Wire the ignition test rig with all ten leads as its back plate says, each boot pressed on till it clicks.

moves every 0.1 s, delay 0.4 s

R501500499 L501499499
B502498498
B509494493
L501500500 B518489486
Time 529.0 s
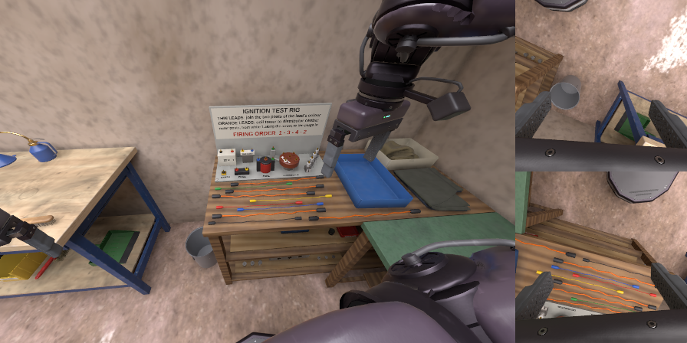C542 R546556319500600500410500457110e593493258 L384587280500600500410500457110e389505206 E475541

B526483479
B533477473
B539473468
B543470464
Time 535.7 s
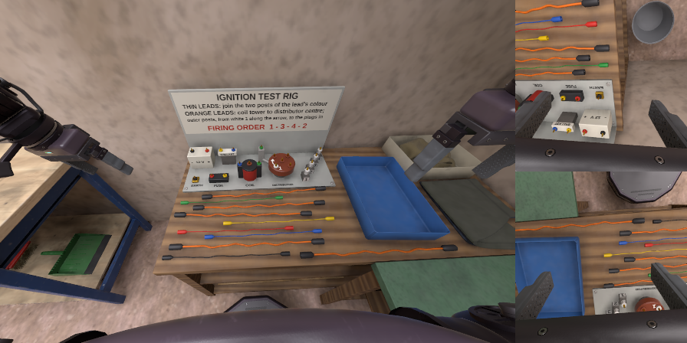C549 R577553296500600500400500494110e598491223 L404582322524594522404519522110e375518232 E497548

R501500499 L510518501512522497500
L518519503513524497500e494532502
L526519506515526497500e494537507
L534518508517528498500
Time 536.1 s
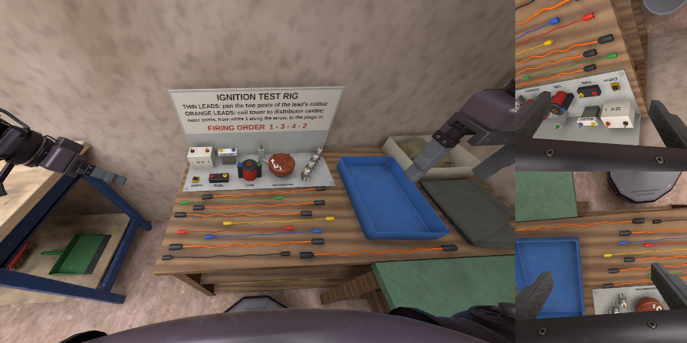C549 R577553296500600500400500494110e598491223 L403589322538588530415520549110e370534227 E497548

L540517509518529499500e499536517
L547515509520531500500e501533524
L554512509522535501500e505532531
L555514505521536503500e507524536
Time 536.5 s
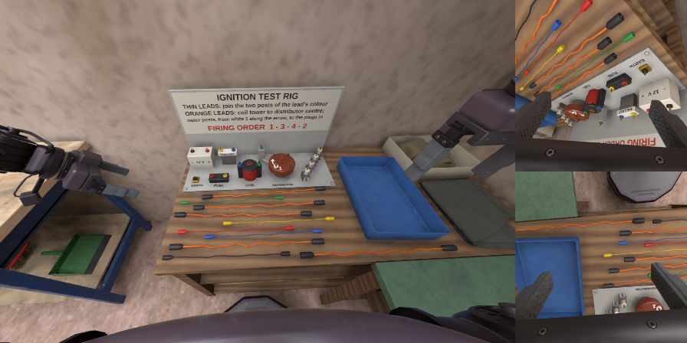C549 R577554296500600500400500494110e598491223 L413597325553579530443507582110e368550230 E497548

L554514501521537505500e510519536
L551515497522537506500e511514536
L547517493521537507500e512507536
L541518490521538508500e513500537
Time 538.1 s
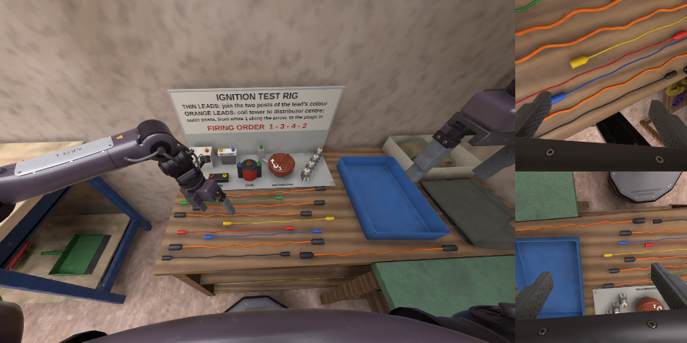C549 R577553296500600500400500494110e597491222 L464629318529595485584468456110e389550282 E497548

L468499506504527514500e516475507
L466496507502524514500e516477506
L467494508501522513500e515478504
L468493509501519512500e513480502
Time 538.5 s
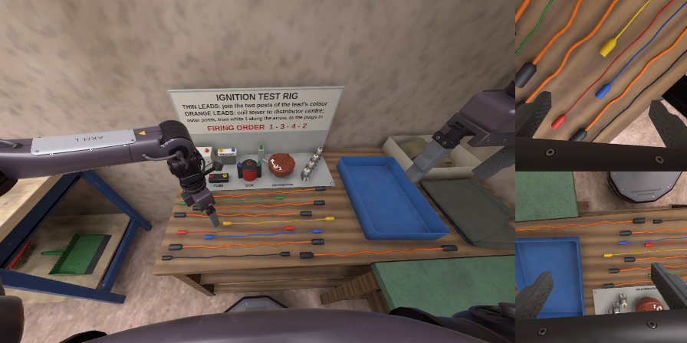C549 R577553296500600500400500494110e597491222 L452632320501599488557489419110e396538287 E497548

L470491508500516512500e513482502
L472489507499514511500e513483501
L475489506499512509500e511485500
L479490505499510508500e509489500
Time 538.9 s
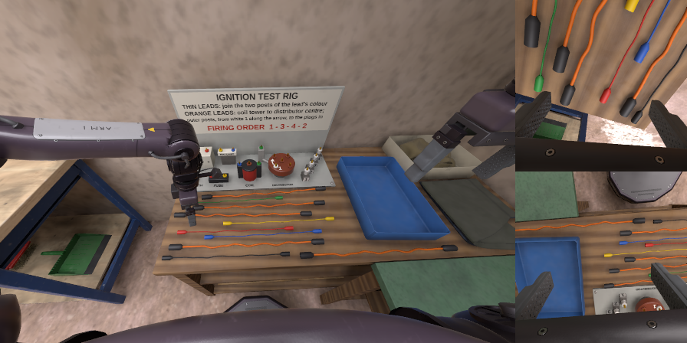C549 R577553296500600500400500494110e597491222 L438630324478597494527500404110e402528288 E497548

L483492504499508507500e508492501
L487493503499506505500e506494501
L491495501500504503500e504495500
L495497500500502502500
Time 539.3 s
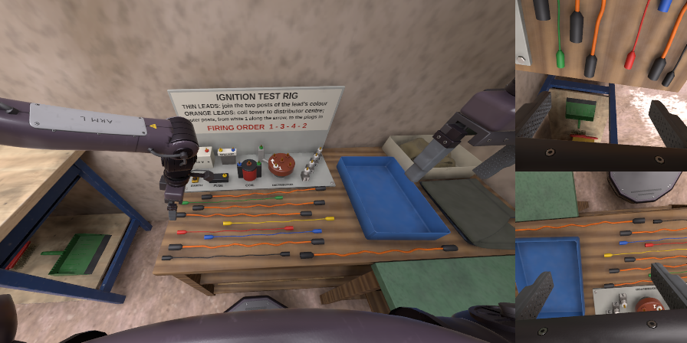C549 R577553296500600500400500494110e597491222 L427626327463593497508501400110e406521288 E497548

hold
hold
hold
hold
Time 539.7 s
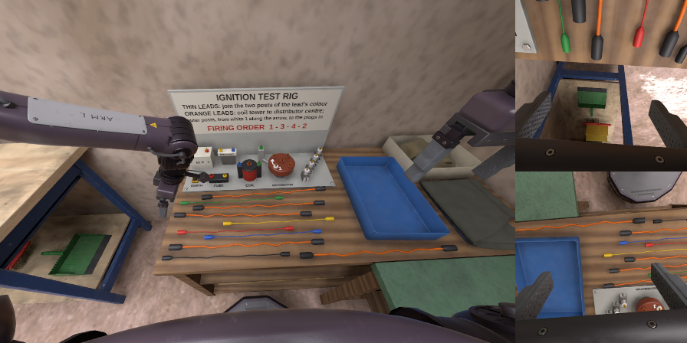C549 R577554296500600500400500494110e598491222 L422624328458591499502500400110e408519288 E497548

hold
L500499498
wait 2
L499500498
hold
R500500499500499501500
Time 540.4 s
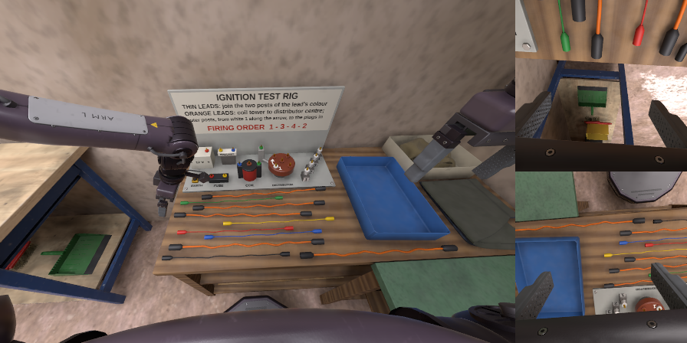C549 R577554296500600500400500494110e598491222 L423624328458591499502500400110e408519288 E497548

R501500499501497502500
R502501498501494504500
R503502498502492506500 L500499499
R503503499503491507500
R503504499503489508500
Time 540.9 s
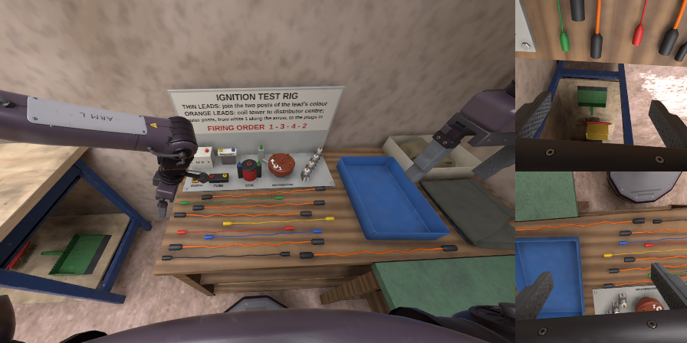C549 R577554296499600500400499492110e599492222 L422624328458591499502500400110e408519288 E497548

R502506499504486509500
R501507500505483510500
R500508500506481511500
R498509502508480512500
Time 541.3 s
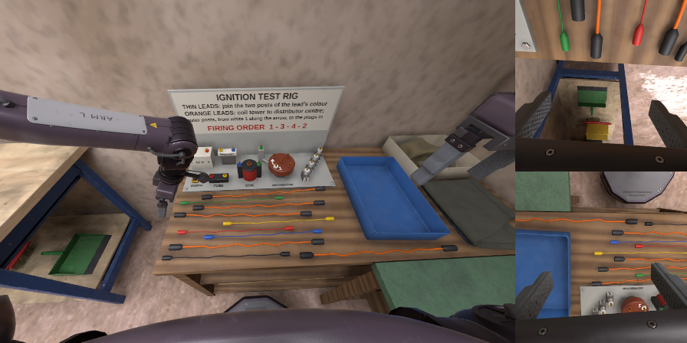C549 R578555296489599502403490479110e604497219 L422624328458591499502500400110e408519288 E497548

R496511503510478513500e523530501
R494513504512476513500e524534504
R492514507513474513500e523535507
R489516509515473513500e521536512
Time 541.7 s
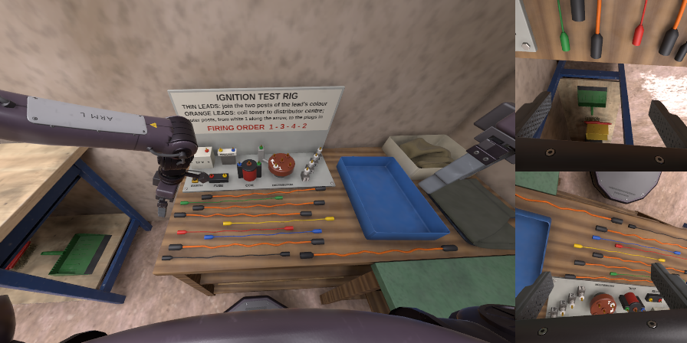C549 R579559296472596505415477453110e612506217 L422624328458591499502500400110e408519288 E497548

R485518511517472513500e520538516
R480520512518471512500e519539521
R476521514519470512500e516539530
R471522515520470511500e513539534 L499500499
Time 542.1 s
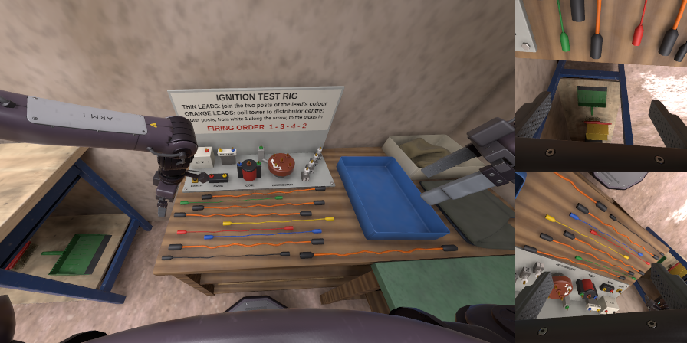C549 R576565299450586507445474421110e622522220 L422623328458591499502500400110e407519288 E497548

R466524515521469510500e508536540
R461524513522469508500e504532543
R458524510522468507500e499529546
R455523508523467506500e494523549
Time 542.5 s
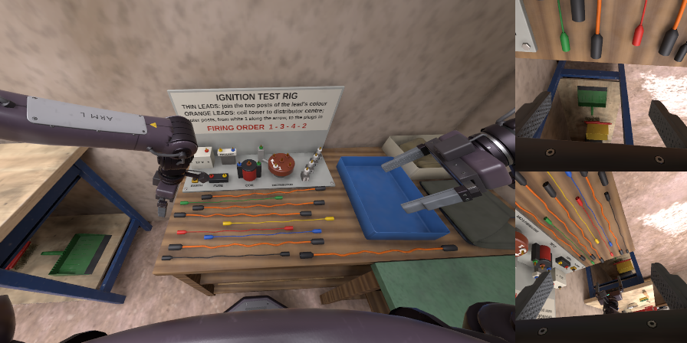C549 R567574306431573502490493401110e628539231 L422623328458591499502500400110e407519288 E497548

R453524505523466505500e490516552
R453525501523466504500e486510551
R456527497523465502500e481505550
R460528495522465500500e477499551
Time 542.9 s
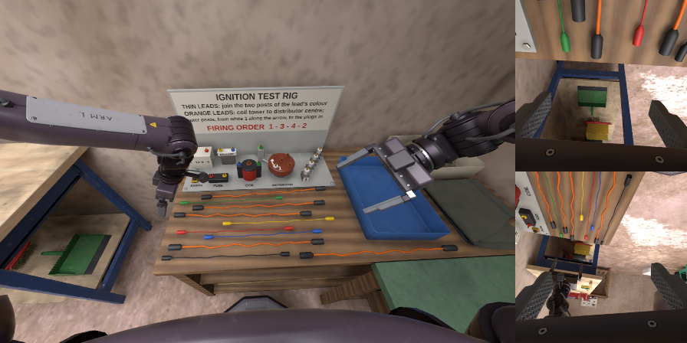C549 R549586311425565488537527411110e628552251 L422624328458591499502500400110e407519288 E497548

R465529494521464499500e472492549
R472530493521464498500e471488544
R481531493520464496500e470483540
R489531494519464494500e467480536
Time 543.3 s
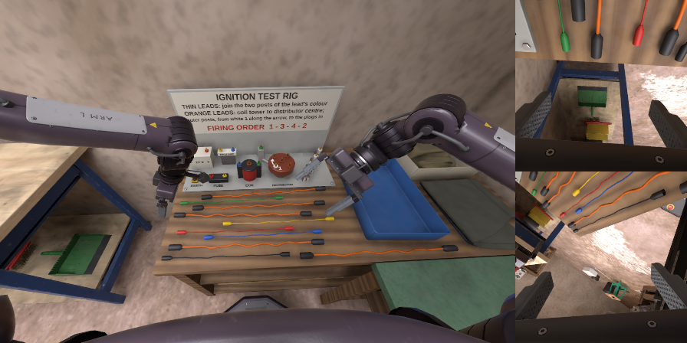C549 R529597312432568471572554457110e620554273 L422624328458591499502500400110e407518287 E497548

R497529498518465493500e464478531
R504527502516466492500e465474526
R511524506515467491500e464473521
R517520510513468489500e465473517
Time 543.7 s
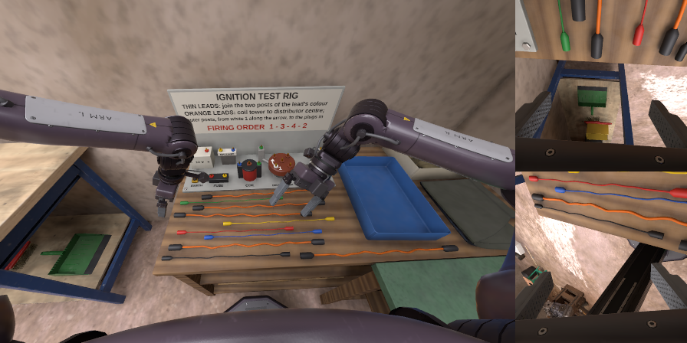C549 R519611309455581462582554519110e607547291 L423623328458591499502500400110e408518287 E497548

R521515513512470488500e465473513
R524511516510473488500e468474509
R526507518508475488500e470476506
R526502520507477488500e471479504
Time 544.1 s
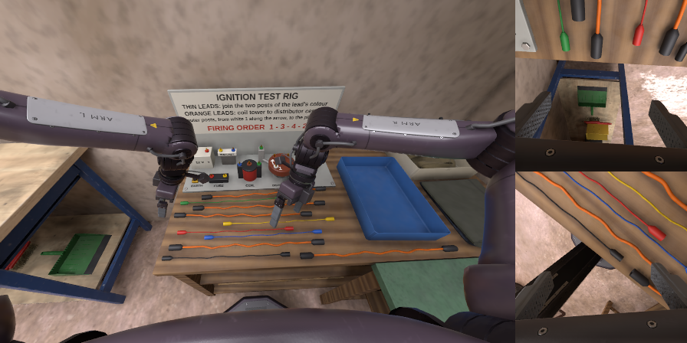C549 R522623311486593467563534570110e592535300 L423624328458591499502500400110e408519287 E497548

R525498520506479488500e474481502
R524496519505482489500e476483500
R522494518505485490500e479485499
R519493515504488491500e482489499
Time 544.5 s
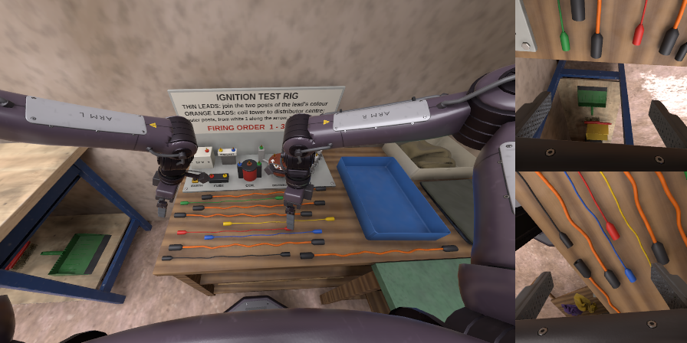C549 R533628319515597481533513594110e579524302 L423624328458591499502500400110e408519287 E497548

R516493512503490492500e484492499
R512494509502493494500e487495500
R508495506501495496500e491496500
R505497503
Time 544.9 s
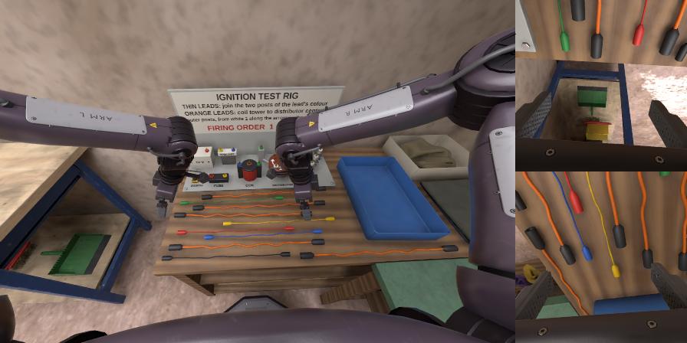C549 R543626328534594495508503600110e571517301 L423624328458591499502500400110e408519287 E497548

hold
hold
hold
hold
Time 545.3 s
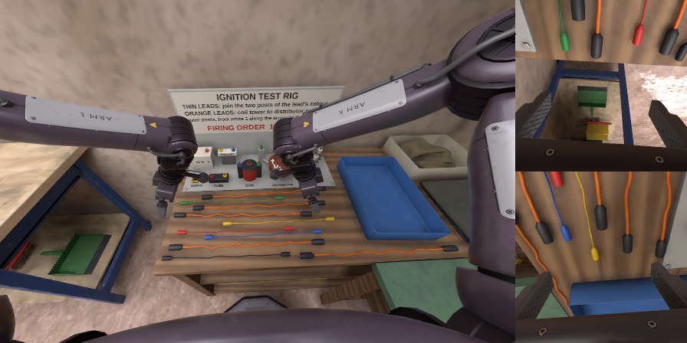C549 R547624333542591501498500600110e568514301 L423624328458591499502500400110e408519287 E497548

hold
R500499498
R500499497
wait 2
R501506499500500499460 L500506501500500500460
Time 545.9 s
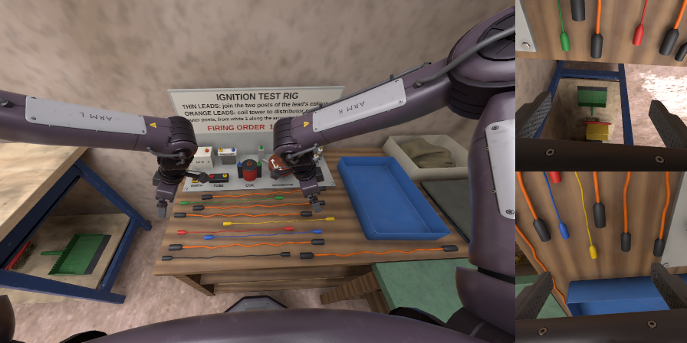C549 R548624333542591501498500600110e568514301 L423624328458591499502500400110e408518287 E497548

R501515500500500499460 L500514503500499500460
R501527500500500500460 L500527504500499500460
R501537500 L500536505501500500460
R500539499 L501538503501500500460
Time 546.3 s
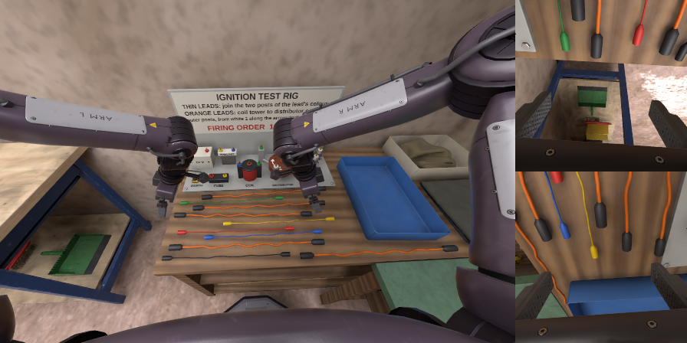C549 R548625332542591501498500600110e567515301 L423625328458591499502500400110e408519288 E497548

R500534499501499500500e495527511 L501534500500500500460
R501523498e500524508 L500524498500500500463
R501514498e502517505 L500513498
R501506498500500500460 L501505499
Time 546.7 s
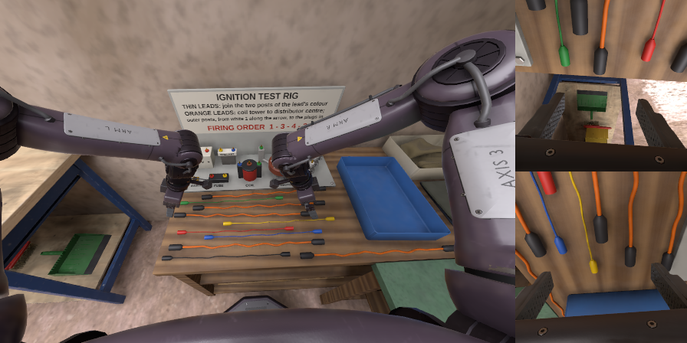C549 R548639332543590500498501600110e564524306 L423639330458591499503500400066e411528293 E497548

R500501499500500500460 L501501499
R500499499500500500460
R500499499500500500473
hold
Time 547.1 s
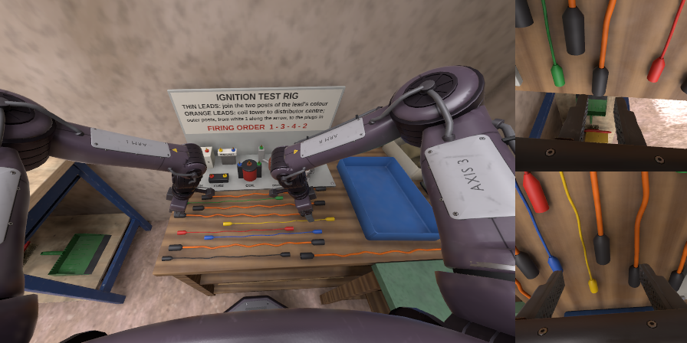C549 R548647332543590501498500600070e565532308 L423647330458591499503500400029e412533295 E497548

hold
hold
hold
hold
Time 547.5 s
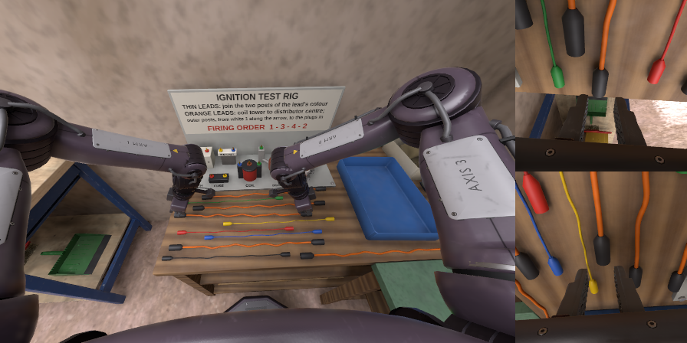C549 R548647332543590501498500600028e564532308 L423647330458591499503500400029e412533295 E497548

L501498499
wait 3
R499508501500500501500 L499509500500501500500e500513503
R497517502 L498518501e498522504
R498519502e497520505 L497520501e497524503
R498517501e502522504 L498517501e497522502
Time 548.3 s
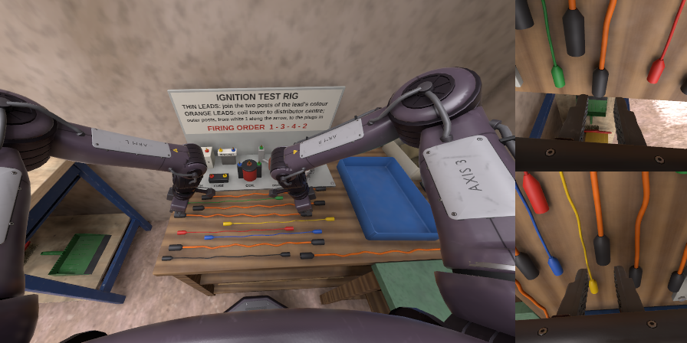C549 R548647332543590501498500600028e564532308 L423647330458591499503500400029e412533295 E497548

R500515500 L499515499e499518502
R501513499 L501512498
R500509498 L501508498
R500505499 L500505499
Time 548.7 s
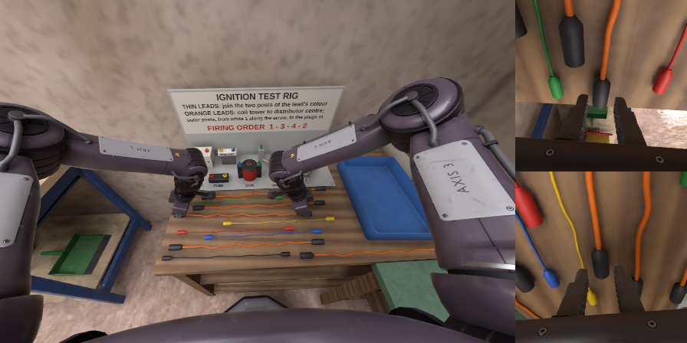C549 R547654333542591501498500600028e564539310 L422654331458591499502500400029e411542296 E497548

hold
R500501499500500501500
hold
hold
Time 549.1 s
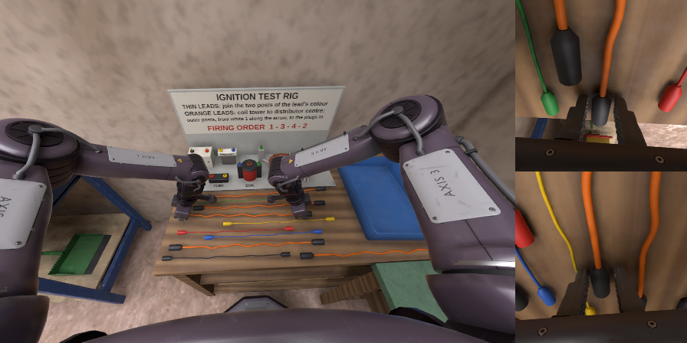C549 R547659333542591501498500600028e563542310 L422659331458591499502500400029e411545297 E497548

R502501499500500500472 L499501499500501500472
R503501499 L498501499
hold
L497500499
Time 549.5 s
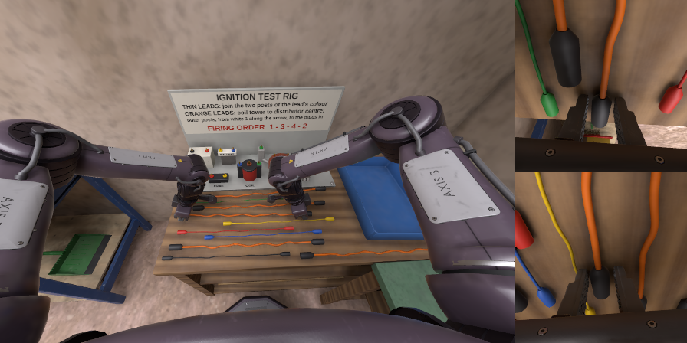C549 R547659334542591501498500600028e563542311 L422659331458591499502500400029e411545297 E497548

hold
hold
hold
hold
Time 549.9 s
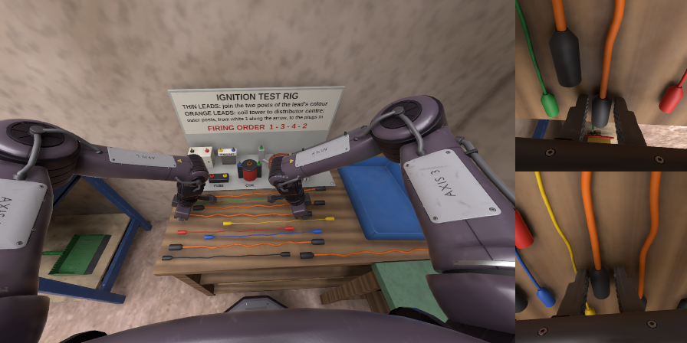C549 R547659334541591501498500600028e564542311 L422659331458591500501500400021e410545297 E497548

hold
R501498499500500504500e515503498 L501498499500500496500e489503495
R500495499500500509500e531502495 L502494499500500491500e476503487
R498490498500500516500e547498488 L505490498500500484500e463501478
R494487498500500523500e558500481 L507487498500500478500e458502470
R491486499500500526500e558502475 L510486498501500475500e459503467
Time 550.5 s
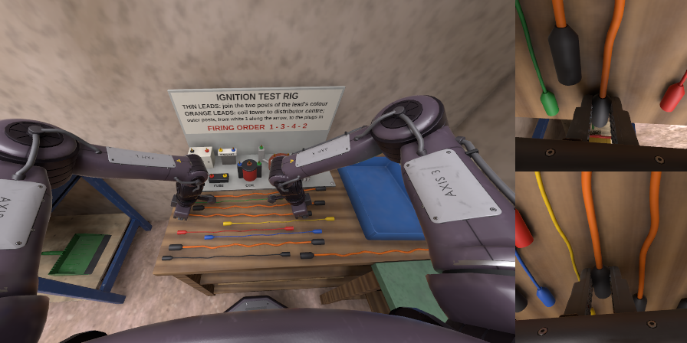C549 R547659334541591501497500600018e567542310 L421659331459591500501500400019e408545296 E497548

R489487499499500526500 L512487499501500473500
R488488500499501526500 L514488501500499473500
R490487502501502526500 L517487503501498475500
R497485508503506523500 L524483507504494478500
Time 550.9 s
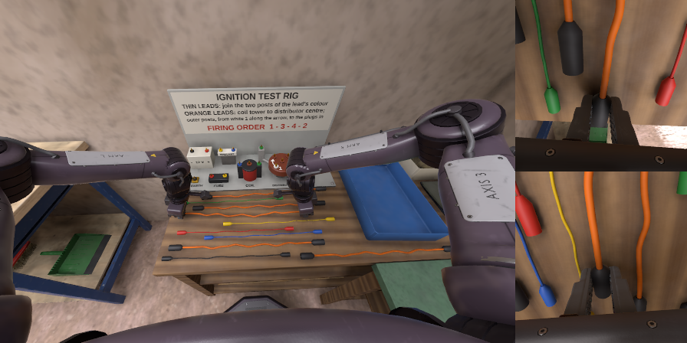C549 R545655333515599501497500600018e590542302 L423655330485599500501500400019e390546282 E497548

R504482514505510520500 L533479512506489481500
R510480519507514517500 L542475518508485483500
R514478524508518515500 L548473521509482485500
R516477526508520514500 L549473523509480486500
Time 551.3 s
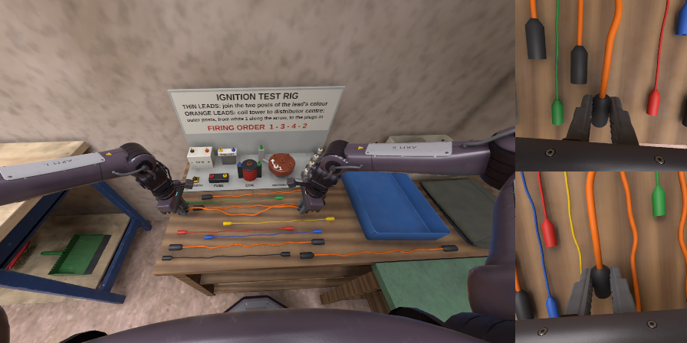C549 R541649334476597501500499600018e609545289 L430649332523597502504501400019e380548271 E497548

R517477526508520514500 L548472524509479486500e503504503
R517477525508519514500 L547472524510480486500
R517477526509519514500 L547472524510480486500
R519480529508518513500 L548476524509481487500
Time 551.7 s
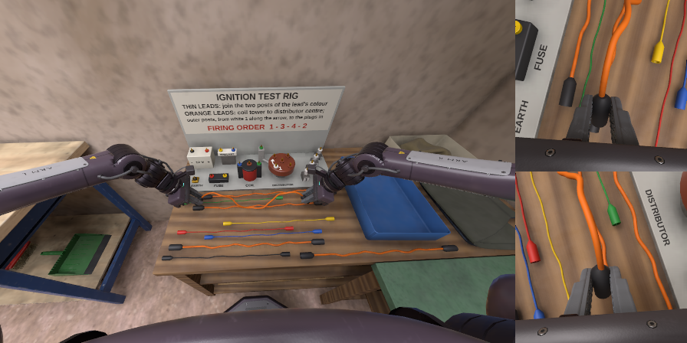C549 R545640344455587520525491596018e620548274 L449638341543587522529510405019e378551268 E497548

R521483534507516512500 L549481526508483489500
R524489539506514510500 L551487530507486490500e532512535
R526493543506512508500 L553492532506488491500e537512537
R526495545506511508500 L553495532506488492500e544514536
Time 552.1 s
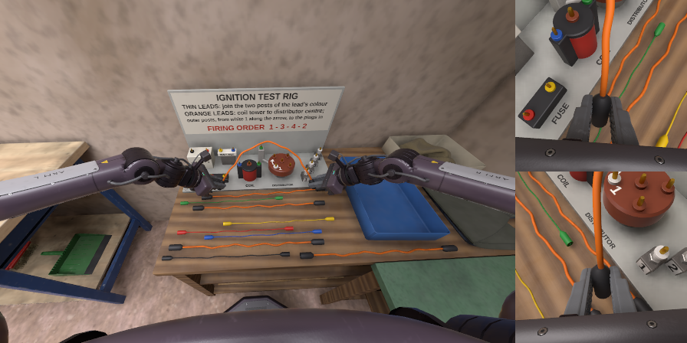C549 R553630356447572545554489583018e625551264 L470626352549572548560513421019e382554273 E497548

R527494545505511508500 L553496531506488492500
R527494543505511508500 L553495531506489492500
R526494543505511508500 L552495531506489493500
R525495543505511507500e484510526 L550495531505489493500
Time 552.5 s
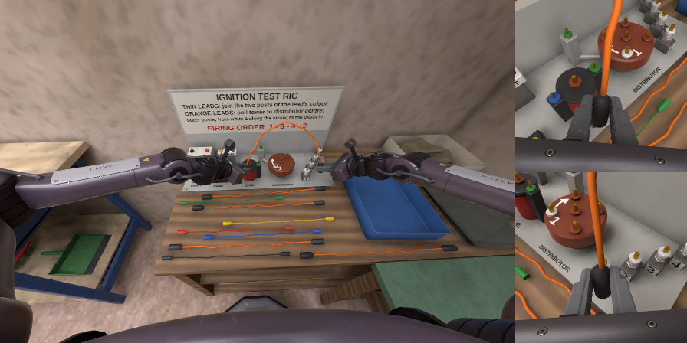C549 R564626375448559561572491569018e623552267 L493621366547560565577509436019e397559289 E497548

R522496542504510506500e481512528 L547497531505490494500
R511499538503508505500e478513529 L537500531504492496500
R500502533502505503500 L527502529503495497500
R492502526 L516503525
